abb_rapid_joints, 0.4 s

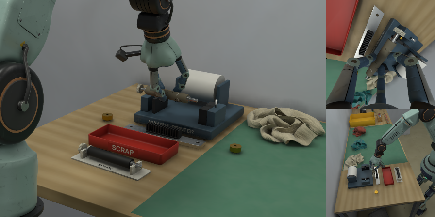R joints 19 19 105 5 27 -4, 506 -177 115, 31 -12 -94, 90 -29 33, 29, tips 0 -19 149, 22 14 147, -19 13 147. Torso joints 209. Base. Camera -737 -372 519, 93 15 -34, 17 -98 4
MoveAbsJ [18.6,18.8,105.5,5.4,26.6,-4.1], vmax, fine, tool0;
g_MoveTo 29.4;
Set_thumb [0.0,-19.4,148.7];
Set_index [21.7,13.5,147.0];
Set_middle [-19.4,12.7,146.6];
Set_torso [209.5];
Set_base [0.0,0.0,0.0];

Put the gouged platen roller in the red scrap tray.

MoveAbsJ [16.8,14.2,118.9,4.9,24.2,-2.3], vmax, fine, tool0;
g_MoveTo 14.4;
Set_thumb [0.0,-8.7,144.4];
Set_index [17.2,6.3,144.4];
Set_middle [-15.8,6.6,144.3];
Set_base [-0.1,0.0,0.0];
